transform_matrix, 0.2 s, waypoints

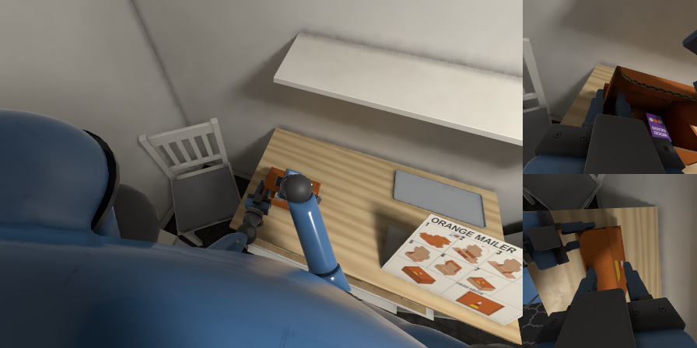R 445 72 214, 46 21 -86, 88 0 47, 50. L 456 152 116, 98 6 -16, 7 -100 6, 24. Base. Camera 92 24 897, 45 18 -87, 37 -93 0
right matrix: -0.101 0.883 0.458 0.445 0.978 0.003 0.210 0.072 0.184 0.469 -0.864 0.214; gripper: 0.050
left matrix: 0.160 0.071 0.985 0.456 0.073 -0.996 0.060 0.152 0.984 0.062 -0.165 0.116; gripper: 0.024
base: 0.000 0.000 0.000

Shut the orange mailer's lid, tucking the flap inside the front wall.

right matrix: -0.101 0.883 0.459 0.445 0.978 0.003 0.210 0.072 0.184 0.470 -0.863 0.214
left matrix: 0.227 0.074 0.971 0.428 0.068 -0.996 0.060 0.156 0.972 0.052 -0.231 0.125
